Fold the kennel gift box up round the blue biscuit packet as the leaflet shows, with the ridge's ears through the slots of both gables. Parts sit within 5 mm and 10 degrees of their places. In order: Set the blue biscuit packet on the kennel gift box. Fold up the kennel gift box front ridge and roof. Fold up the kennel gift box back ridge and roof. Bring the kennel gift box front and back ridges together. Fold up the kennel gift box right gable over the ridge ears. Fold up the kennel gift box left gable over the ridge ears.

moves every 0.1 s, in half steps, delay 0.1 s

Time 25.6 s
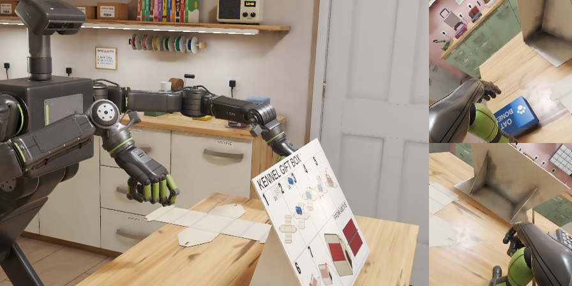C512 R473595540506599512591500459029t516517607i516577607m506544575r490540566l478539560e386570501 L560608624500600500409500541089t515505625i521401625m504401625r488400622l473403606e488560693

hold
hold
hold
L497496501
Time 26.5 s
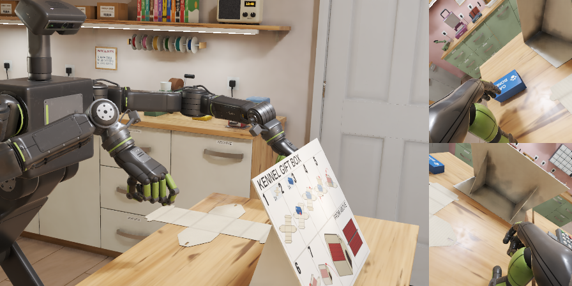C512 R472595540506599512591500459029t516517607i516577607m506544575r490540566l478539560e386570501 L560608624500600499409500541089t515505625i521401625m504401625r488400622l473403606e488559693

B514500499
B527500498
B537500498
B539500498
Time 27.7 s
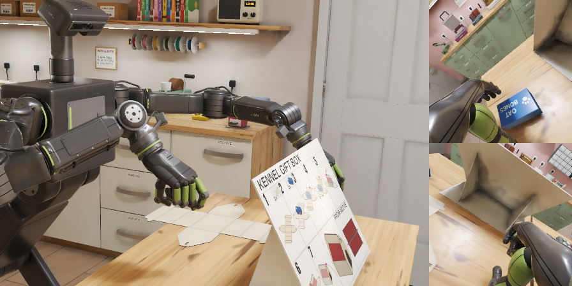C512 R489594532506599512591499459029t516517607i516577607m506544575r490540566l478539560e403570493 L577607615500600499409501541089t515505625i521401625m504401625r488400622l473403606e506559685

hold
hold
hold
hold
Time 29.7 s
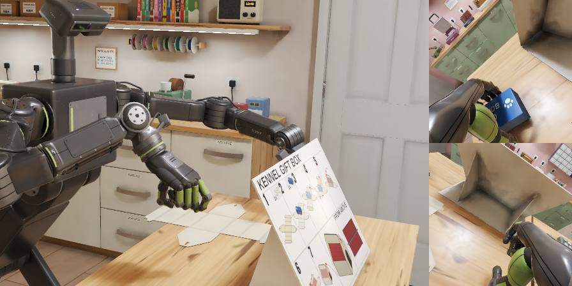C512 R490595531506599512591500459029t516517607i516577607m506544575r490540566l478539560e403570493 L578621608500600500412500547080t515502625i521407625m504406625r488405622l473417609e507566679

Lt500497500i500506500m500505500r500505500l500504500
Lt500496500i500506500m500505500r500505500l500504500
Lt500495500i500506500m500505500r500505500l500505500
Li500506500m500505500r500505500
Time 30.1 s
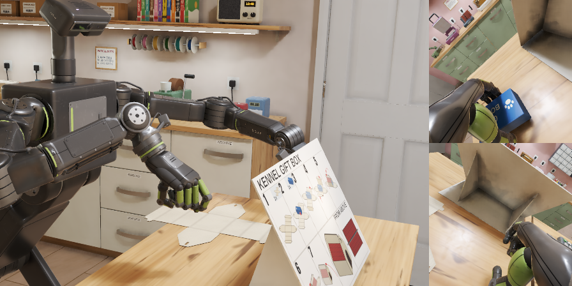C512 R490595531506599512591500459029t516517607i516577607m506544575r490540566l478539560e403570493 L578621608500600500412500547071t515498625i521413625m504411625r488410622l472421609e507566679

Lt500496500i500506500m500505500r500505500l500504500
Lt500495500i500505500m500505500r500505500l500505500
Lt500495500i500505500m500505500r500505500l500505500
Lt500495500i500505500m500505500r500505500l500501500
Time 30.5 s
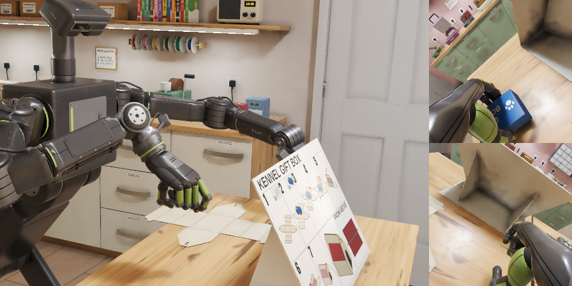C512 R490595531506599512591500459029t516517607i516577607m506544575r490540566l478539560e403570493 L578621608500600500412500547060t515493624i521420625m504417625r488416622l472426609e507566679

Lt499501500i500505500m500505500r500505500l500499500
Li500499500m500505500r500505500
Li500499500m500505500r500505500
Lm500505500r500505500
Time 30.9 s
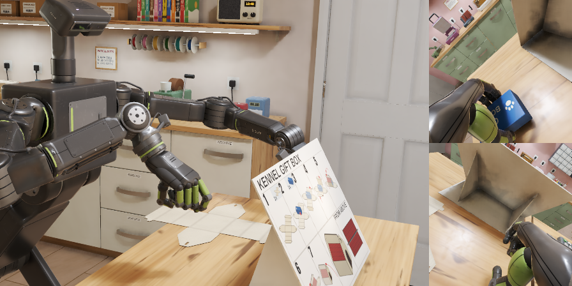C512 R490595531506599512591500459029t516517607i516577607m506544575r490540566l478539560e403570493 L578621608500600500412500547057t515494624i521422625m504423625r488422622l472426609e507566679

Lt500498500i500501500m499500500r500505500
Lt500491500i500504500m500501500
Lt501484499i500507499m500502499l501501500
Lt501480499i500509499m500505499r500503499
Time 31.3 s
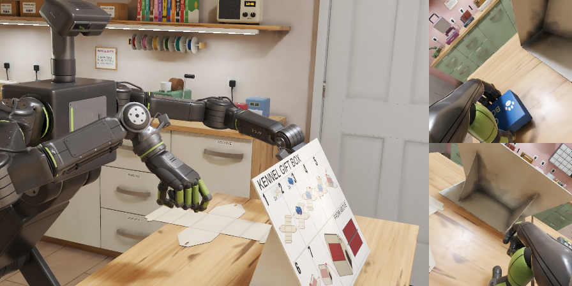C512 R490595531506599512591500459029t516517607i516577607m506544575r490540566l478539560e403570493 L578621608500600500412500547055t515493624i521423625m504424626r488426622l472426609e507566679

hold
Lt500481498i500511498m500507498
Lt500481498
hold
Li500510499
L496488500
L492468498
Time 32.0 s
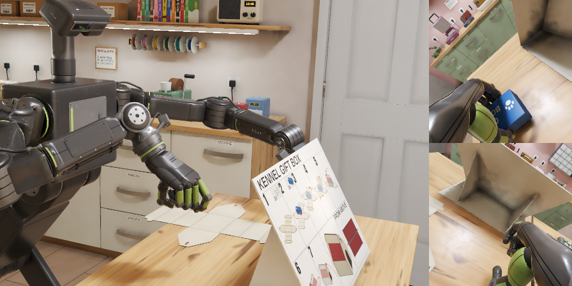C512 R490595531506599512591500459029t516517607i516577607m506544575r490540566l478539560e403570493 L578621608500600500412500547052t516492624i521423625m504425625r487426621l473427609e507565679

L482458495
L465460488500498500500
L444468482
L426476474500496500500
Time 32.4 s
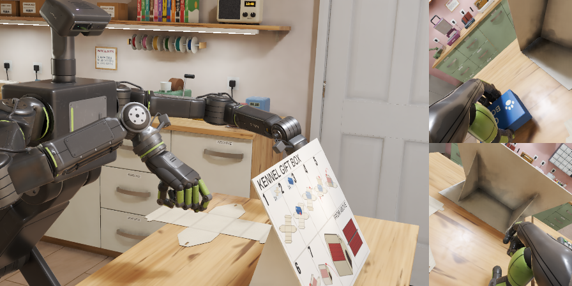C512 R490595531506599512591500459029t516517607i516577607m506544575r490540566l478539560e403570493 L574614607500600500412500547052t516492624i521423625m504425625r488426621l473427609e507562681

L412484469500496500500
L404488467499496502500
L402488466499496502500
L403488464502496501500
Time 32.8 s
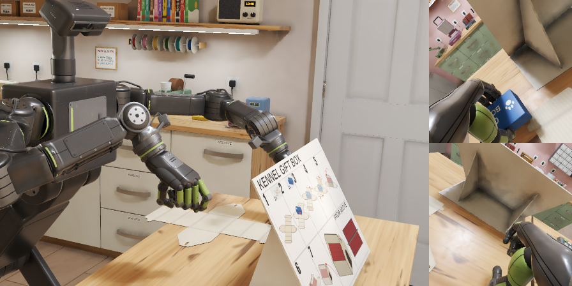C512 R490595531506599512591500459029t516517607i516577607m506544575r490540566l478539560e403570493 L556611601501600500410501544052t516492624i521423625m504425625r488426621l473427609e507560685

L405492465502496501500t499481498m501506499
L410498468
L422504472499498502500
L429512476
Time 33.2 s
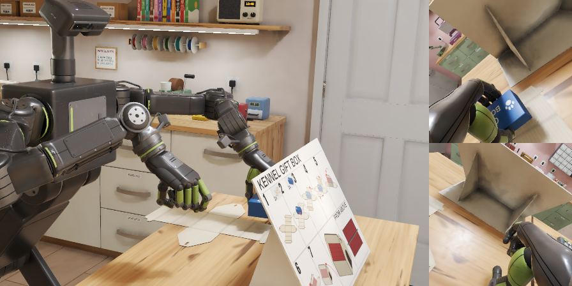C512 R490595531506599512591500459029t516517607i516577607m506544575r490540566l478539560e403570493 L536610594501600500409501541052t515492624i521424625m504425625r488426621l473427609e507559682

L448512483
L475506491
hold
hold
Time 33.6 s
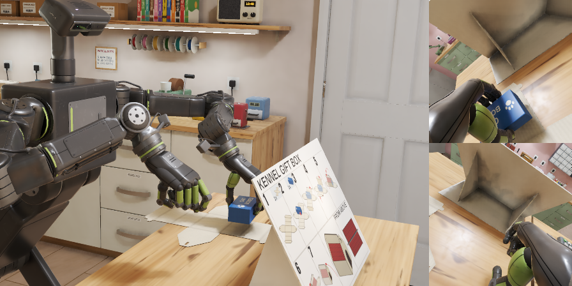C512 R490595531506599512591500459029t516517607i516577607m506544575r490540566l478539560e403570493 L526612589500600500409500541052t515492624i521424625m504425625r488426621l473427609e508561678

hold
B496500500
B483501500
B468502501
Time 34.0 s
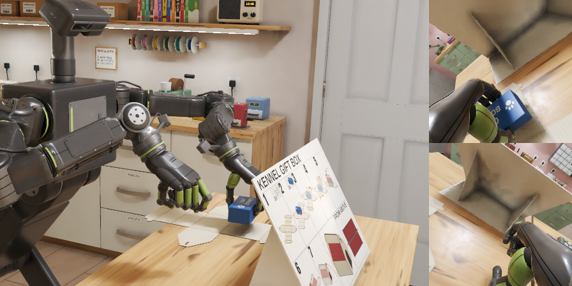C512 R490595531505599513591500459029t516517607i516577607m506544575r490540566l478539560e401570494 L525613590500600500409500541052t515492624i521424625m504425625r488426621l473427609e505561679

B456503501
B454503501
B461502501
L507502499 B476501501
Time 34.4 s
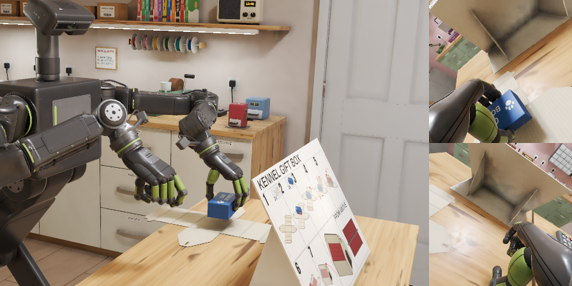C512 R474594540506599512591500459029t516517607i516577607m506544575r490540566l478539560e388569500 L510612598500600499409501541052t515492624i521424625m504425625r488426621l473427609e492561686

L513508493502498501500
hold
hold
hold
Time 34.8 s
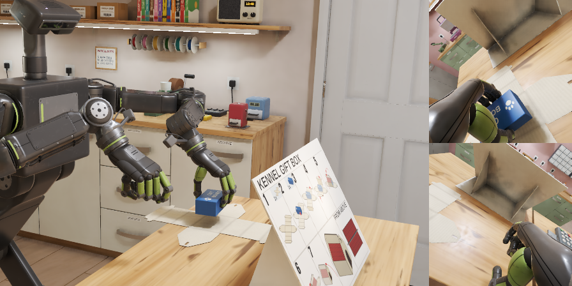C512 R471595541505599513591500459029t516517607i516577607m506544575r490540566l478539560e384570503 L506613600500600500408500540052t515492624i521424625m504425625r488426621l473427609e487561688

hold
hold
L498496504
hold
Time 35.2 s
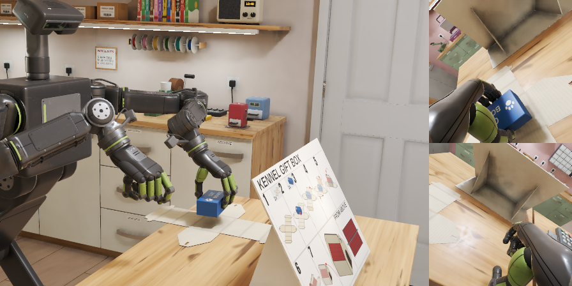C512 R469595542506599512591500459029t516517607i516577607m506544575r490540566l478539560e383570503 L505612601501600500408501540052t515492624i521424625m504425625r488426621l473427609e487561688

hold
hold
L497508501500504500500
L500518500500510500500
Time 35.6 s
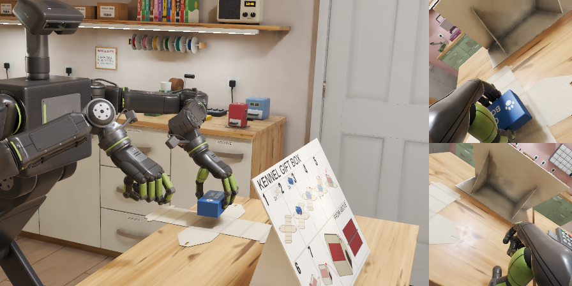C512 R470595542506599513591500459029t516517607i516577607m506544575r490540566l478539560e384570503 L506612600500600500408500540052t515492624i521424625m504425625r488426621l473427609e487561688

L504524497500512500500
L504524497500510500500
L501520498498508499500
L500514500498506499500
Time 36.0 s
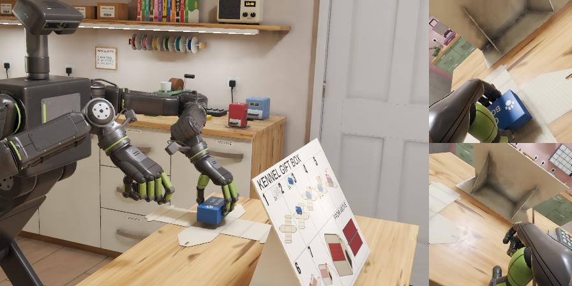C512 R470595542506599512591500459029t516517607i516577607m506544575r490540566l478539560e383570503 L506617600500600500412500547052t515492624i521424625m504425625r488426621l473427609e487563689

L499510502
L499508502t499485499i499508499m500505499r501502500
Lt500495500i500503500m500502500r500501500
Lt500501500i500499500m500499500r500499500l500499500
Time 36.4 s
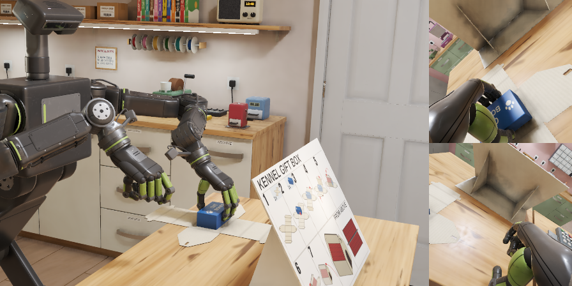C512 R470595542506599512591500459029t516517607i516577607m506544575r490540566l478539560e384570503 L507621599500600500413500549053t515492624i521424625m504425625r488426621l473427609e487565689

Lt500503500i500497500m500497500r500497500l500496500
Lt500505500i500495500m500495500r500495500l500494500
Lt500511500i500484500m500483500r500483500l500481498
Lt500508500i500487500m500486500
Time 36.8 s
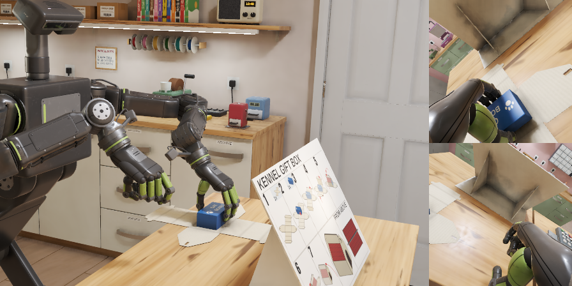C512 R470595542506599512591500459029t516517607i516577607m506544575r490540566l478539560e384570503 L507621599500600500413500549061t515496624i521420626m504421626r488422622l473422609e487565689

Lt500501500
L499496502t500496500
L499480502
L499462502t500498500
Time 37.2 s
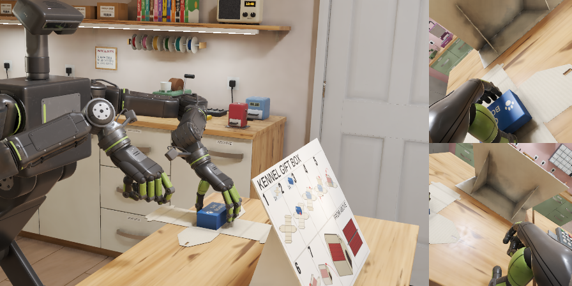C512 R470595542506599512591500459029t516517607i516577607m506544575r490540566l478539560e384570503 L506620599500600500413500549077t515500625i521408626m504408626r488408622l473407607e487565689

L499446502
L497444501
L499462502
L499486502
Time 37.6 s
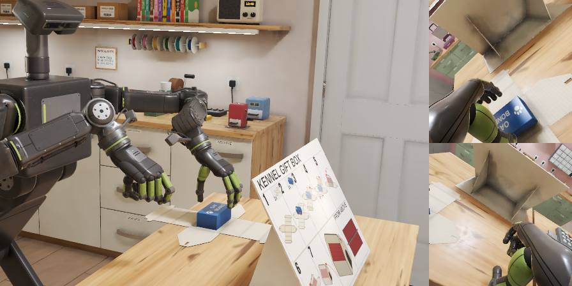C512 R470595542506599512591500459029t516517607i516577607m506544575r490540566l478539560e384570503 L507610599501600500413501549076t515499625i521408626m504408626r488408622l473407607e487560689

hold
hold
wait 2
L496500503
hold
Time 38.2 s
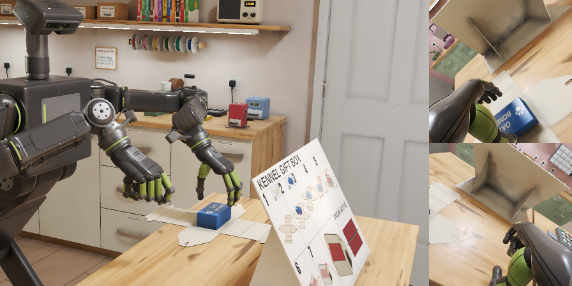C512 R470595542506599512591500459029t516517607i516577607m506544575r490540566l478539560e384570503 L507609599500600500413501549076t515499624i521408626m504408626r488408622l473407607e487559689

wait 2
Lm500501500
Lt500503500i499496500m500513497r500507499l500501501
Lt500508500i497491500m500536482r500532490l501517503
Lt500512499i495488499m501543463r502549467l506545492
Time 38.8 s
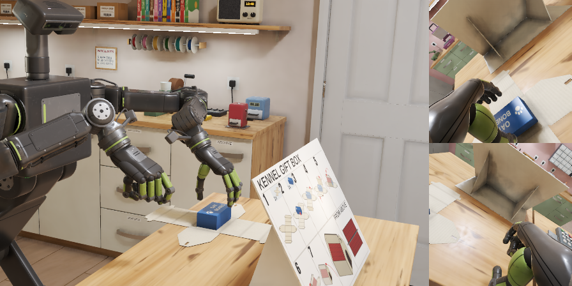C512 R470595542506599512591500459029t516517607i516577607m506544575r490540566l478539560e384570503 L506610599500600500413500549074t515500625i521405626m504415624r488412621l473407608e487559690

Lt500511498i495491498m502533454r502542450l507554467
Ll504534453
Lm501504484l501511463
Lt500501500l499498482
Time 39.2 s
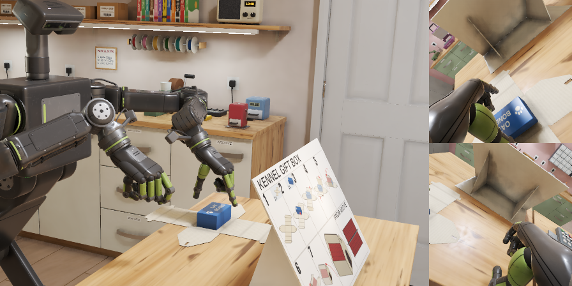C512 R470595542506599512591500459029t516517607i516577607m506544575r490540566l478539560e384570503 L506610599500600500413501549072t515512623i515395624m506456577r490460572l479463571e487559690

Lr501500498l501500494
Lm500500499r501500498l501500496
R518502509t501505500i500495501 L502498513496504503500t500484502i500511502r500499496
R554512526497500501500 L511502531492508507500t500488502
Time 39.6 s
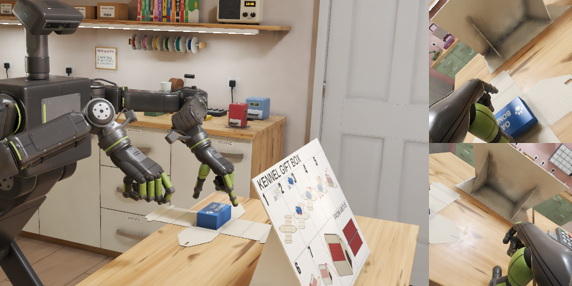C512 R470595542506599512591500459029t516517607i516577607m506544575r490540566l478539560e384570503 L506610599500600499413500549072t515512623i515394624m506456575r490460569l479461560e487559690

R581520539495500502500 L518506546487510511500t500487501i500512501r500500498
R588522543493500501500t501503500i501495500 L521506550484512512500t500493496i500511493
R587520542494500499500 L518504548484512512500t500491490i500511489
R585520541494500499500 L516504547486512513500t500489484i501512483
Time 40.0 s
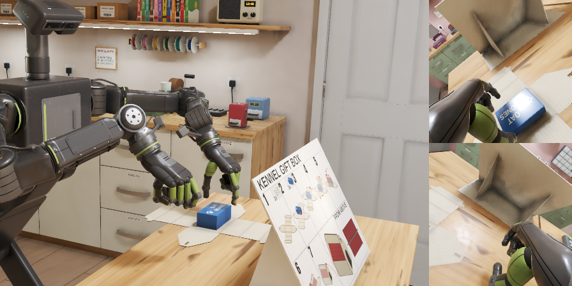C512 R487600549504599509591500459020t517522607i517571608m506544575r490540566l478539560e399572510 L510611608492599490417499556046t515496623i515413623m506456574r490460566l479461559e484562702

R584520538494500499500t500501500 L517504545487512511500t500490485i500505491
R587522537494498499500 L517504545485512510500t500495491i500503493
R587522537496498500500t500503498i501495498m500500499r500500499l501500499 L517504545484512512500t500497498i500501500
R586522539496500500500t500502500i500499500l501500500 L516506542487512511500t500491499i501509498m500500498r500499498l500500498
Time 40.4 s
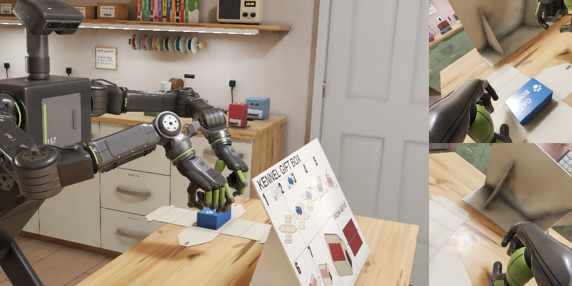C512 R506605558503600505592499460018t517524607i517569608m506544575r490540566l478539560e416573521 L514612617482597482423498564031t516485608i516421609m506456574r490460566l479461559e480564714

R586520539494500499500t500504499i500495499l500500499 L513508534488510510500t500497499i500503499m500500499r500500499l500499500
R587520537494500499500t500500501i499502501l500499500 L510512528491508509500t501491498i501508497m500500497r500500498l500499498
R581522534495500497500m500500501 L508514520493506505500t501504499i500496499m500500501r500500501l500500501
R570524530496500498500r500500501l500500501 L503518511t500504500
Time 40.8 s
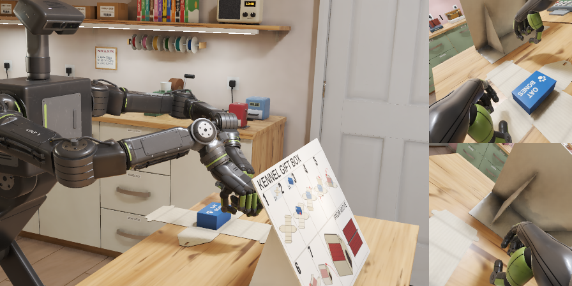C512 R527611567502600501592499460014t517526607i517567608m506544574r490540566l479539559e433571542 L517615625473593475428498569020t516478606i517428607m506456572r490460565l479460558e475566721

R554526522496500498500 L498520504
R539530516496500498500 L496522500500500500500
R523534508 L496522498t500501500
R508536502e507502522 L496524500
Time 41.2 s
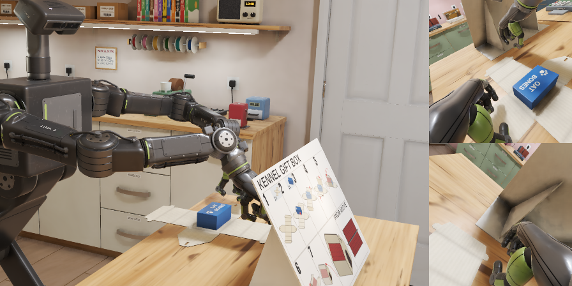C512 R536616571502600499592498460016t517525607i517568608m506544575r490540566l479539560e438570554 L517620625473593474428498570028t516483607i516423608m506456574r490460566l479461559e475568721

R500536500e502502510 L496522498500500500500
R496534498e501506507 L498522499
R496528500 L498518499
R496514498
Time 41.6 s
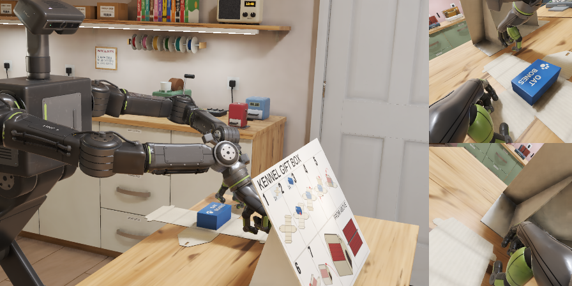C512 R537625571502600499592497460016t517525607i517568608m506544575r490540566l479539560e439571556 L517625626472593474428498570029t516483607i516423608m506456574r490460566l479461559e475570721

hold
hold
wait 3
R495496497 L496496498
L496496495
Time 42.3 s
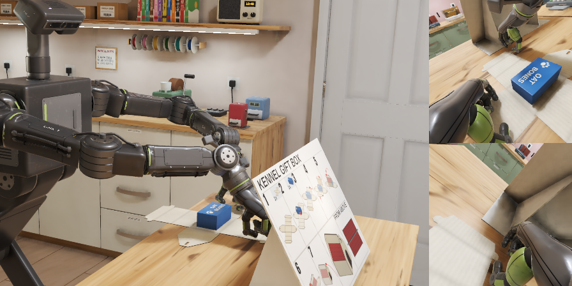C512 R537626571502600499592497460016t517525607i517568608m506544575r490540566l479539560e439572557 L517626625472593474428498570029t516483607i516423608m506456574r490460566l479461559e475570721

hold
hold
hold
L499502502t500502501i500498501
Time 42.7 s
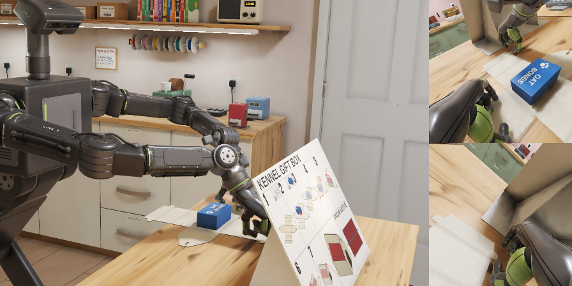C512 R537626571502600499592497460016t517525607i517568608m506544575r490540566l479539560e439572556 L517625625473593474428498570029t516483607i516423608m506456574r490460566l479461559e475570720

L499512502
L499518502
L497520501
L497518501i499500500
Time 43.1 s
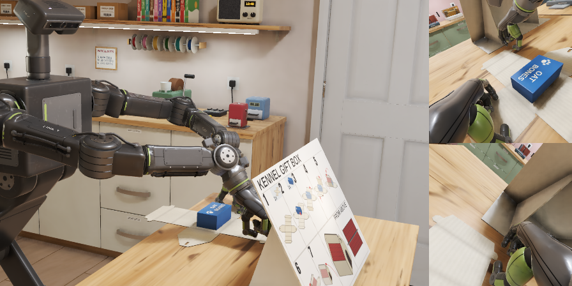C512 R537626571502600499592497460016t517525607i517568608m506544575r490540566l479539560e439572556 L517628625473593474428499570031t516485607i517422608m506456574r490460566l479461559e475571720

L496520500t499500500
R498500499 L496520500
hold
Li499499501
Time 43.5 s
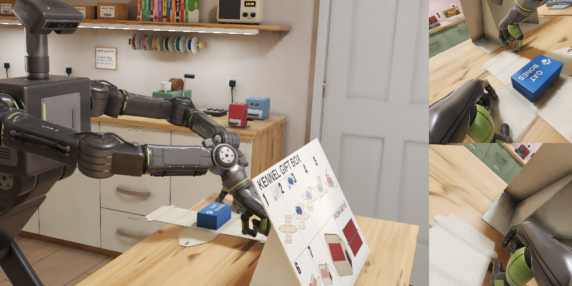C512 R536625571503600499592497460016t517525607i517568608m506544575r490540566l479539560e439572556 L518628625473593474428499570031t517485607i516422607m506456574r490460566l479461559e475572720

L496518500t498500500
Lt497500500
Lt497500501
hold
R498500499 Lt497499501i499498502
R498506499 Lt496499501i498498502
R498510499
R500510500 L496518500
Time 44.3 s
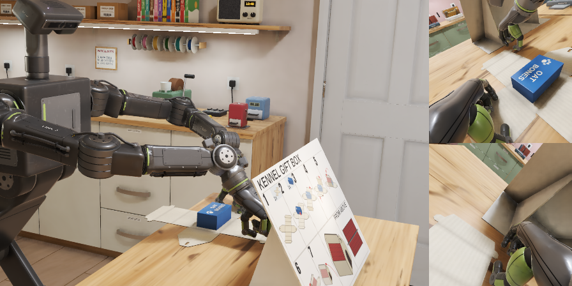C512 R536626571502600499592497460016t517525607i517568608m506544575r490540566l479539560e439573557 L518628625473593474428499570031t517485607i516422608m506456574r490460566l479461559e475572720

R501510498
R499510497 Lt496499501
R498508499 L496516500
R498506499 Li498497502
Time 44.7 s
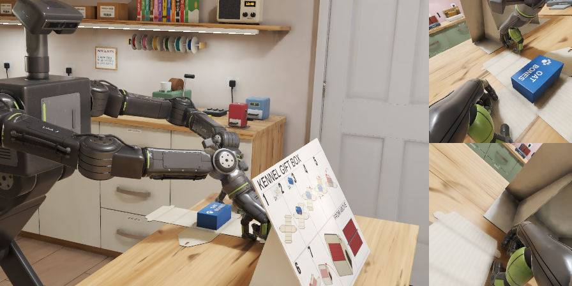C512 R536628571503600499592497460016t517525607i517568608m506544575r490540566l479539560e439573557 L518628625473593474428499570031t517485607i516422608m506456574r490460566l479461559e475572720

R500506500 Lt495499501
R498498499
R498498499
hold
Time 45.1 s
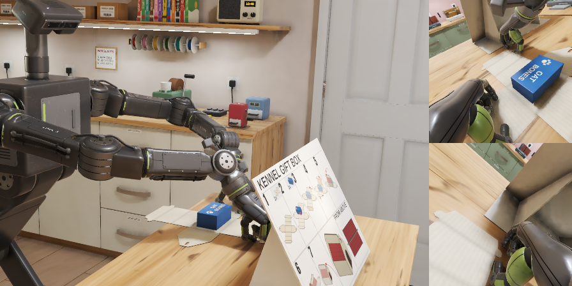C512 R536629571502600499592497460015t517525606i517568608m506544575r490540566l479539560e439573557 L517628625473593474428499569031t516485608i516422608m506456574r490460566l479461559e475572720

hold
Li498496502
hold
Lt495499501
R500500500
R501502503t501505500i501495500
hold
Ri501495500
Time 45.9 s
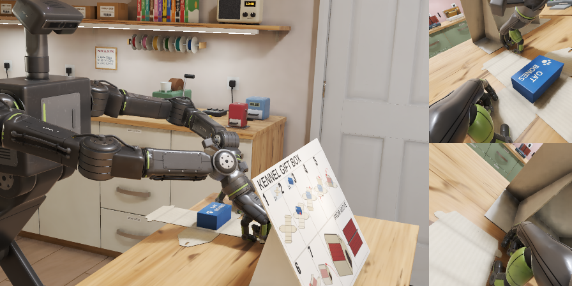C512 R536629571503600499592497460015t517526607i517568608m506544575r490540566l479539560e439573558 L517628625473593474428499569031t516485608i516422608m506456574r490460566l479461559e475572720

Ri500495500 Li498495502
Rt500502500i500495500 Lt494499501
Rt500502500i500495500
Rt500503500i501495500
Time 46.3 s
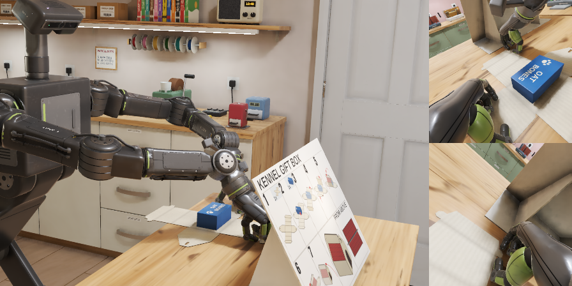C512 R536629571503600499592497460006t517530606i518560608m506544575r490540566l479539560e439573558 L517628625473593473428499569031t516485608i516422608m506456574r490460566l479461559e475572720

Rt500504500i501495500
Rt500504500i500501500
Rt500504500i500501500
Rt500501499i500497499r500500499l500500499
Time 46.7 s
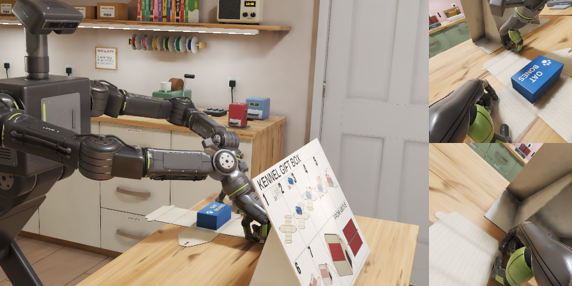C512 R537629571503600499592497460002t517533607i519558608m506544575r490540566l479539560e439573558 L517628625473593474428499569031t516485608i516421608m506456574r490460566l479461559e475572720

Rt501506496i501490495m500500497r500500497l500500498 Lt495499500
Rt502511493i503485492l501500497
Rt502514492i503484491m500500497r500500497 Li498495501
Rt502515492m500500497r500500497l501501497
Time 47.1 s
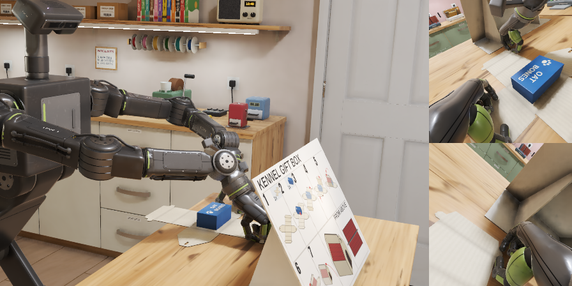C512 R537629571503600499592497460002t517534606i518558608m506544572r490540564l479539558e439573558 L517628625473593473428499569031t515485607i516421608m506456574r490460566l479461559e475572720

Rm500500497r500500497
Rm500500497r500500497l500500498
Ri502484490m500500497r500500497l500500498 Lt496500501
hold
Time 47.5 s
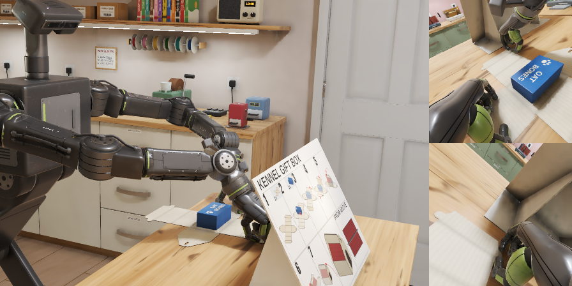C512 R537629571503600499592497460002t518534607i519557608m506544568r491540560l479540554e439573558 L517628625473593474428499569031t515484607i516421608m506456574r490460566l479461559e475572720

R498498499m500500497r500501497l500501498
R500494500499498497500
R498490504498498492500m500500497l500501498 Li498496502
R496482503494498486500e493486467
R494476503492500482500t502516491m500501498r499501499 Lt497500501
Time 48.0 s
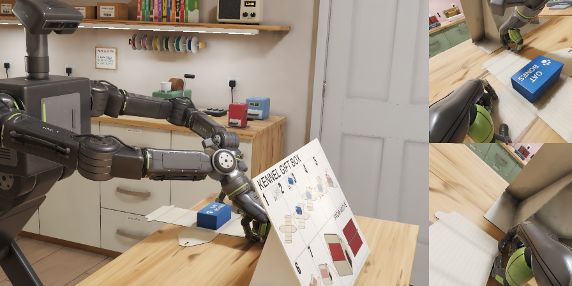C512 R537628571507600497592493461002t518534607i519557609m506544565r491541557l478541552e438572554 L517628625473593474428499570031t515485607i516421608m506456574r490460566l479461559e475572720

R491468504489500474500
R488464505487500468500
R485460508487498466500r500502499l500501499
R484460509487498466500 Lt497501502
